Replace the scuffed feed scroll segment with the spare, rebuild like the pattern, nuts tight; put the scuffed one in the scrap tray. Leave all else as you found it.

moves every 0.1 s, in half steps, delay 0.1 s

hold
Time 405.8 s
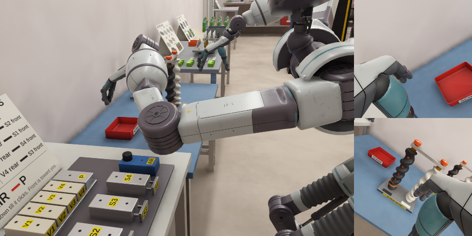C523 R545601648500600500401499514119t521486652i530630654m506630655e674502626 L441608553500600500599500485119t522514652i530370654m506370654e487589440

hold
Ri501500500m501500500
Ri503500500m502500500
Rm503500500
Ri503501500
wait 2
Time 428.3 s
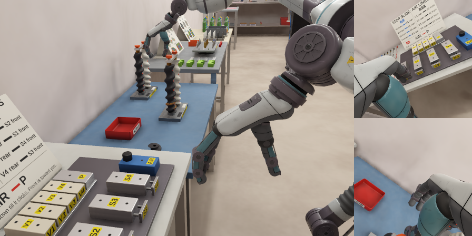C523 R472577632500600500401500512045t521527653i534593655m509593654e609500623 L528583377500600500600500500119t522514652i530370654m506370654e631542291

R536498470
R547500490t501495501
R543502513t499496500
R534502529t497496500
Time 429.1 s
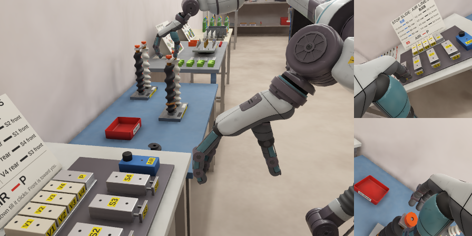C523 R485577632499600500401499513051t521521654i534593655m509593654e624504628 L528583377500600500600500500119t522514652i530370654m506370654e632542291

hold
hold
hold
R502500501
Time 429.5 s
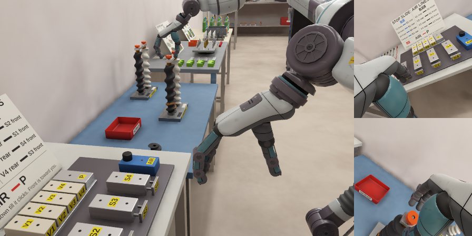C523 R486578631500600500401500512050t521523654i534593655m509593654e624504629 L528583377500600500600500500119t522514652i530370654m506370654e632542291

Rt500502500i500498500m500498500
Rt500506500i500495500m500495500
R500502500
Rt500505500i500495500m500495500
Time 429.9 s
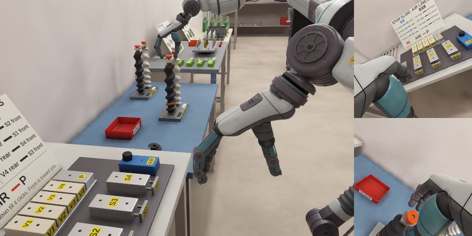C523 R486577631500600500401500512041t521527654i534589655m509589654e625505629 L528583377500600500600500500119t522514652i530370654m506370654e632542291

Rt500505500i500495500m500495500
Rt500505500i500495500m500495500
R500498500t500505500i500495500m500495500
Rt500505500i500495500m500495500
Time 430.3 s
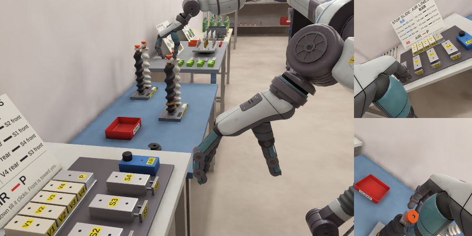C523 R486578632500600500401500512031t521532654i534584655m509584654e625505629 L528583377500600500600500500119t522514652i530370654m506370654e632542291

Rt500505499i500495500m500495500
Rt500501499i500495500m500495500
Ri500495500m500495500
Rt500504499i499499499m500499499
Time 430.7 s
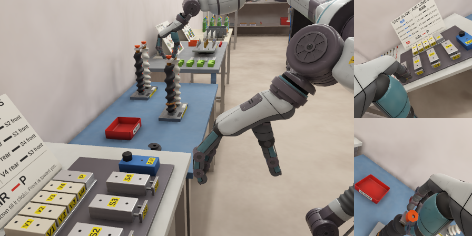C523 R486577631500600500401500512024t521534653i534578655m509579655e625505629 L528583377500600500600500500119t522514652i530370654m506370654e632542291

Rt501513498i499497499m500497498
Rt502520495i499494498m500494497
R500500500t502520495i499492498m499492497
Ri498491498m499491497
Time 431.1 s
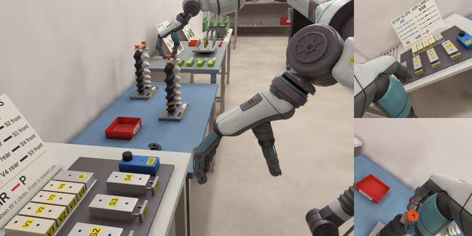C523 R486578632500600500401500512021t522537653i534578655m509579654e625505629 L528583377500600500600500500119t522514652i530370654m506370654e631542291

hold
Rt501518495
Ri499492497
hold
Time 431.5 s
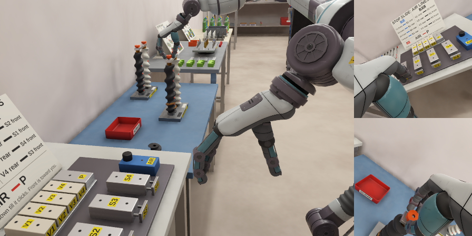C523 R486577631500600500401500512020t522537653i533577655m508578654e625505629 L528583377500600500600500500119t522514652i530370654m506370654e632542291

hold
R499496502
R499490502
R498476499
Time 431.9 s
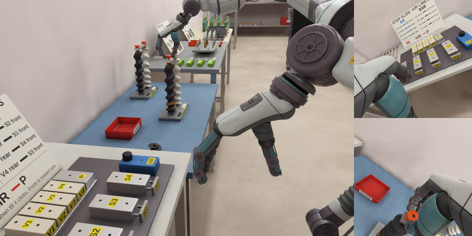C523 R486577632500600500401500512020t522537653i534577654m508578654e625505629 L528583377500600500600500500119t522514652i530370654m506370654e632542291

R498462499
R500450500
R504452505
R520472517e523502504
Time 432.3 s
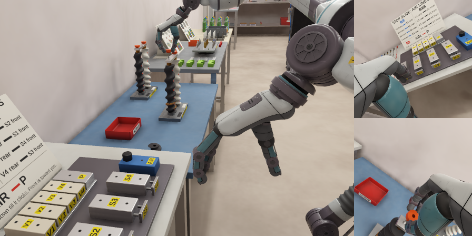C523 R486567632500600500401499512020t522537653i534577654m508578654e626502628 L528583377500600500600500500119t522514652i530370654m506370654e632542291

R539496529e538530515
R549514535e547558523
R551522536e548542516
R551526536e545500503
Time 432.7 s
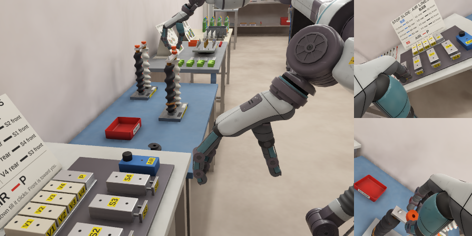C523 R495569639499600500401499513020t522537653i534577654m508578654e635511632 L528583377500600500600500500119t522514652i530370654m506370654e632542291

R561526542e547456490
R576534553e550444485
R582540562e553462489
R580554565e549490496
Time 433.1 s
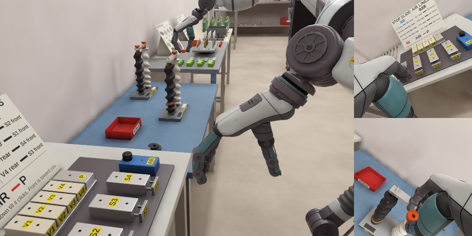C523 R510576649499600501401499512020t522537653i534577654m508578654e646502630 L528583377500600501600500500119t522514652i530370654m506370654e632542291

R569566565e538508501
R561574563t500518495e528518504
R549582556e517526507
R539588553e507532508
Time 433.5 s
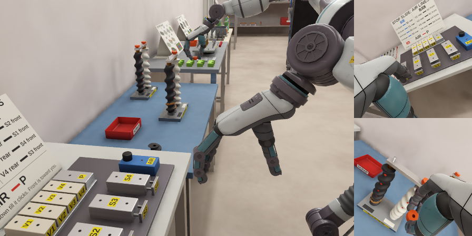C523 R522589661499600500401499513020t521537653i534577654m508578654e653504630 L528583377500600500600500500119t522514652i530370654m506370654e632542291

R527594548
R519602543
R508604542
R501608538
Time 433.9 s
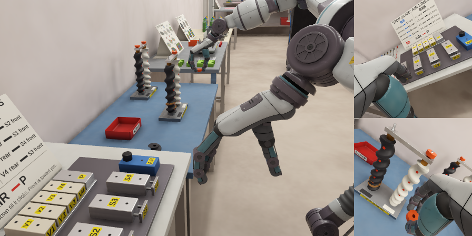C523 R527609671500600500401500513020t521537653i534577654m508578654e652513632 L528583377500600500600500500119t522514652i530370654m506370654e632542291

R497608533
R495606532
R496604530
R498604524
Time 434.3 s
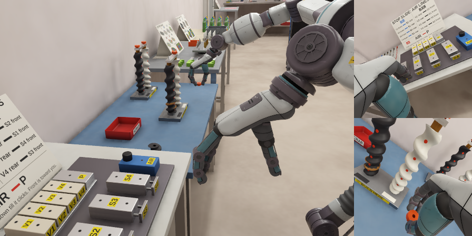C523 R526635680500600500401500513020t521537653i534577654m508578654e644531635 L528583377500600500600500500119t522514652i530370654m506370654e632542291

R498588515
R499564506
R501534503
R501512498
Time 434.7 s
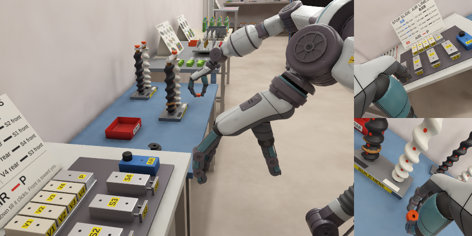C523 R526649682500600500401500513020t521537653i534577654m508578654e640539636 L528583377500600500600500500119t522514652i530370654m506370654e632542291

hold
hold
R501520503502500504500
R503540506504500505500
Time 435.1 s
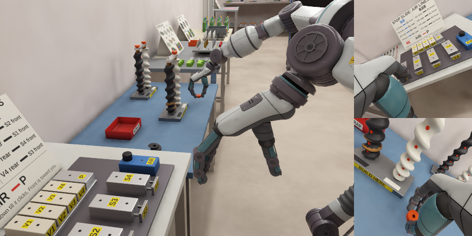C523 R526650682499600501401499513020t521537653i534577654m508578654e639540636 L528583377500600500600500500119t522514652i530370654m506370654e632542291

R502548504502500504500
R502540501
R501524498
hold
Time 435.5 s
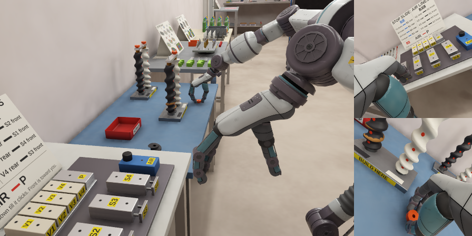C523 R526659682497600502401497513020t521537653i534577654m508578654e638544635 L528583377500600500600500500119t522514652i530370654m506370654e632542291

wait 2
Rt501514496i499494498m500493497
R499498502t500505499i500498499m500498499
Rt500499500i500501500m500501500
R500498500
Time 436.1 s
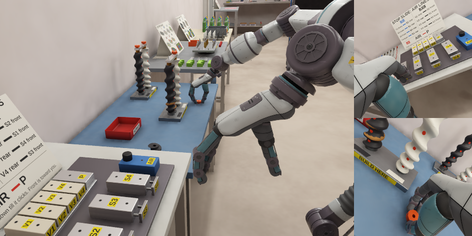C523 R527658683497600502401497513022t521536653i534578654m508579655e638544635 L528583377500600500600500500119t522514652i530370654m506370654e632542291

Rt500499500i500501500
R500496500i500501500m500501500
R500476500t500497500i500503500m500503500
R498452499500502500500t500493500i499508500m500507500
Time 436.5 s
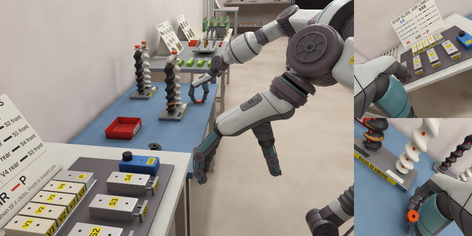C523 R527658683497600502401497513025t521534653i534579654m508580655e638544635 L528583377500600500600500500119t522514652i530370654m506370654e632542291

R493422496500512500500t501491500i499512500m500510500
R486406492500522500500t501490500i500511500m501510500
R480404491500528500500t501494500i500507500
R478416487498530499500t500497500
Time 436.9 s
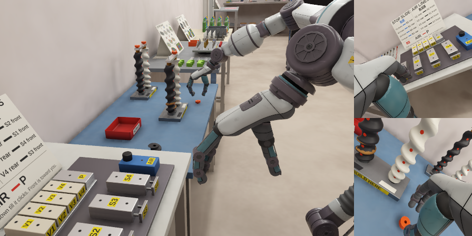C523 R525641682497600503403497523046t521524653i534592654m509592655e643532635 L528583377500600500600500500119t522514652i530370654m506370654e631542291

R475420488498532499500e503448495
R473414487500536500500
R470406485500538500500
R468398484499540502500
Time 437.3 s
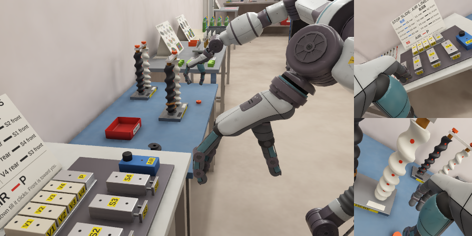C523 R519623679498600503411497546050t521523653i534593654m509593655e643521634 L528583377500600500600500500119t522514652i530370654m506370654e631543291

R468396484498542499500
R470396485498544499500
R468398484498544499500
R466396483498542499500
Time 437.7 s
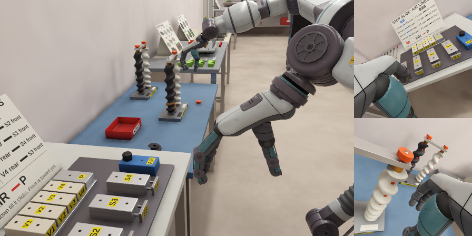C523 R513601675499600502430498571050t521523653i534593654m509593655e642520634 L528583377500600500600500500119t522514652i530370654m506370654e631543291

R466402483499540497500
R475426488501532498500
R483452493501522498500
R487460495499518497500e455618495
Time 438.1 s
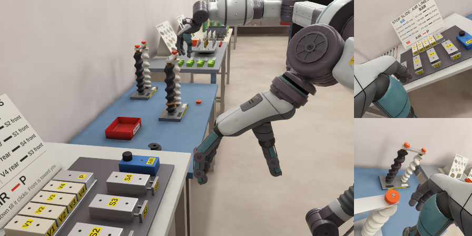C523 R507582672499600502451498587050t521523653i534593654m509593655e635539635 L528583377500600500600500500119t522514652i530370654m506370654e631543291

R487464490499516497500e442598489
R480460486499518497500
R472466481499520497500
R463472476499522497500
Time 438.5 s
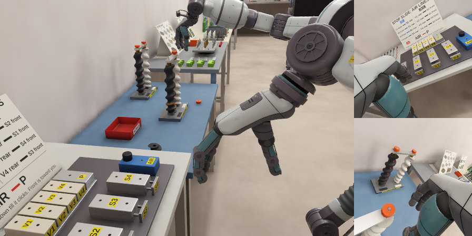C523 R505574671499600501462499592050t521523653i534593654m509593655e626553634 L528583377500600500600500500119t522514652i530370654m506370654e631542291

R459474474499522497500
R458478473501522498500
R457490470501520498500
R459506471501516498500
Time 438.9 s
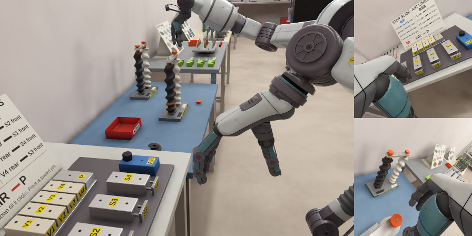C523 R497568666499600500480500598050t521523653i534593654m509593655e605563626 L528583377500600500600500500119t522514652i530370654m506370654e631542291

R472532481499510497500
R488548493
R498554499
R502544501
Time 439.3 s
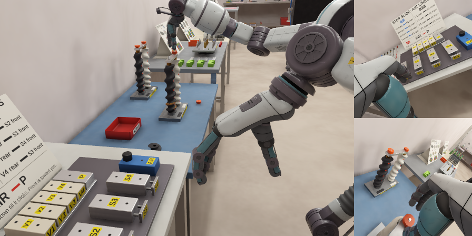C523 R492573663500600500487500599050t521523653i534593654m509593655e601566624 L528583377500600500600500500119t522514652i530370654m506370654e631542291

R501524498
hold
hold
hold
